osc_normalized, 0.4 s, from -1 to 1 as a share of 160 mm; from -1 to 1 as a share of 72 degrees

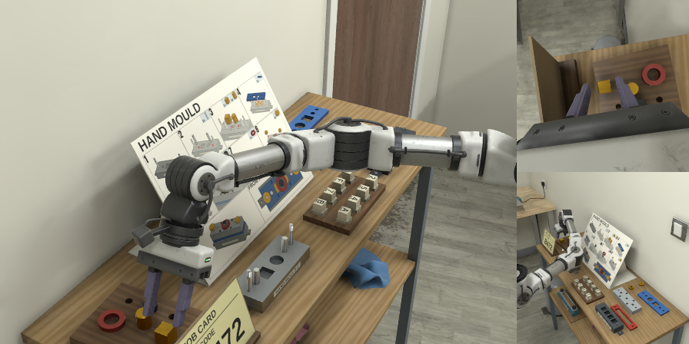R 626 615 79, -9 49 -87, 98 18 -1, 46. Camera 8 1189 894, 50 -67 -55, -81 -59 -1

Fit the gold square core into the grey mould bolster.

[0.002, -0.003, -0.122, 0.000, 0.000, 0.000, 0.17]
